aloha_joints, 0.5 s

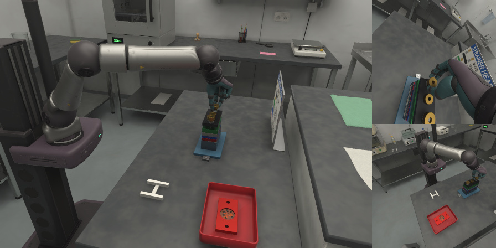R joints 30 45 57 63 -7 65 -54, 640 94 152, 0 0 -100, 42 91 0, 20, tips 16 29 124, 24 64 126, 5 65 125, -10 43 56, -22 42 51. Torso joints 553. Base. Camera 647 -813 573, -11 87 -49, 99 13 1
[0.532, 0.778, 0.992, 1.108, -0.114, 1.126, -0.948, 0.21, 0.016, 0.029, 0.124, 0.024, 0.064, 0.126, 0.005, 0.065, 0.125, -0.010, 0.043, 0.056, -0.022, 0.042, 0.051, 0.553, 0.000, 0.000, 0.000]

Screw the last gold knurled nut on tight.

[0.484, 0.568, 0.808, 1.322, -0.133, 0.822, -0.466, 0.06, 0.018, 0.046, 0.119, 0.023, 0.055, 0.123, 0.006, 0.057, 0.122, -0.011, 0.043, 0.056, -0.021, 0.041, 0.051, 0.553, 0.000, 0.000, 0.000]
